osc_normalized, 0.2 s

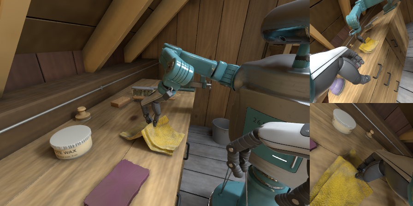R 537 -231 922, -3 6 -100, 53 -84 -7, 0, tips 15 36 125, 21 51 126, 4 50 126. L 526 132 1010, 3 -18 -98, -17 97 -18, 42, tips 15 -18 125, 21 -75 125, 4 -75 125. Camera 737 193 1205, -41 -82 -39, -89 45 -1

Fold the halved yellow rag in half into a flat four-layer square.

[-0.059, 0.098, 0.202, 0.084, 0.056, -0.001, 1.00, 0.000, 0.013, -0.009, 0.000, -0.010, -0.007, 0.000, 0.000, 0.000, 0.001, -0.001, 0.002, 0.000, 0.000, 0.000, 0.13, 0.000, 0.000, 0.000, 0.000, 0.000, 0.000, 0.000, 0.000, 0.000]
